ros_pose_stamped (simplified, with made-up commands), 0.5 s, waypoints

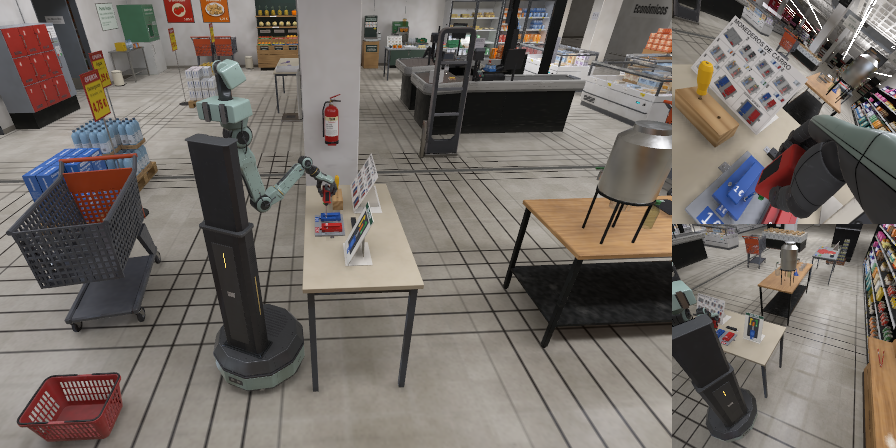R 500 -284 1069, 2 0 -100, 58 -82 1, 36, tips 18 28 148, 31 82 150, 8 83 150, -14 52 67. Base. Camera -1429 -1126 2133, 79 32 -52, 37 -93 0
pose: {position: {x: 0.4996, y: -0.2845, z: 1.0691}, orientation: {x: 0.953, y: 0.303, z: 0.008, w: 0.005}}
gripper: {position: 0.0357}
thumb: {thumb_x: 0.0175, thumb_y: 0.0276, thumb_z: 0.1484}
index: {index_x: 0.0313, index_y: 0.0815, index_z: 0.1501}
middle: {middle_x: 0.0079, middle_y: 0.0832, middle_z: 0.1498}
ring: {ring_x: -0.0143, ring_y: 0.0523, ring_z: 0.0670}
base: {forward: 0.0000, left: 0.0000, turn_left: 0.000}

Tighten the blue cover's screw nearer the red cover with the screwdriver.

pose: {position: {x: 0.4991, y: -0.2841, z: 1.0626}, orientation: {x: 0.953, y: 0.302, z: 0.006, w: 0.002}}
gripper: {position: 0.0206}
thumb: {thumb_x: 0.0237, thumb_y: 0.0586, thumb_z: 0.1394}
index: {index_x: 0.0293, index_y: 0.0655, index_z: 0.1458}
middle: {middle_x: 0.0070, middle_y: 0.0682, middle_z: 0.1440}
ring: {ring_x: -0.0142, ring_y: 0.0523, ring_z: 0.0671}
base: {forward: 0.0001, left: 0.0000, turn_left: 0.000}
